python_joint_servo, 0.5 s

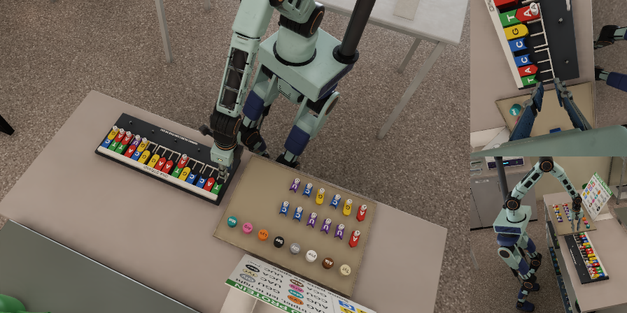R joints -9 38 6 113 -7 30 86, 465 108 86, 0 0 -100, -92 -40 0, 28. Torso joints 414. Base. Camera 857 513 1188, -36 -33 -87, -71 71 2
arm.servo_j([-0.164, 0.659, 0.097, 1.969, -0.124, 0.523, 1.508])
arm.gripper.move(0.028)
torso.move(0.414)
base.move(0.000, 0.000, 0.000)

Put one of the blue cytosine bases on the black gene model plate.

arm.servo_j([-0.430, 0.671, 0.108, 1.941, -0.129, 0.538, 1.753])
